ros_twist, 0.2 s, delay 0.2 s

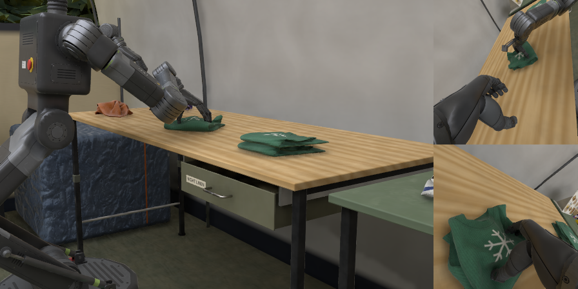R 509 -65 803, 1 0 -100, 80 -60 1, 94, tips 16 -8 123, 20 96 126, 4 106 125, -12 107 122, -28 104 102. L 402 258 969, 0 -1 -100, -67 74 0, 60, tips 15 -10 124, 21 -84 126, 4 -84 125, -12 -84 121, -27 -87 109. Base. Camera -466 -1696 1062, 54 82 -18, 83 -55 0

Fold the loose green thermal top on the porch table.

right_twist: {linear: {x: 0.012, y: -0.012, z: 0.004}, angular: {x: 0.00, y: -0.01, z: -0.48}}
right_gripper: {position: 0.093}
right_thumb: {thumb_x: 0.000, thumb_y: 0.000, thumb_z: 0.000}
right_index: {index_x: 0.000, index_y: 0.000, index_z: 0.000}
right_middle: {middle_x: 0.000, middle_y: 0.000, middle_z: 0.000}
right_ring: {ring_x: 0.000, ring_y: 0.000, ring_z: 0.000}
right_little: {little_x: 0.000, little_y: 0.000, little_z: 0.000}
left_twist: {linear: {x: 0.000, y: 0.000, z: 0.000}, angular: {x: 0.00, y: 0.00, z: 0.00}}
left_gripper: {position: 0.060}
left_thumb: {thumb_x: 0.000, thumb_y: 0.000, thumb_z: 0.000}
left_index: {index_x: 0.000, index_y: 0.000, index_z: 0.000}
left_middle: {middle_x: 0.000, middle_y: 0.000, middle_z: 0.000}
left_ring: {ring_x: 0.000, ring_y: 0.000, ring_z: 0.000}
left_little: {little_x: 0.000, little_y: 0.000, little_z: 0.000}
cmd_vel: {linear: {x: 0.000, y: 0.000}, angular: {z: 0.00}}
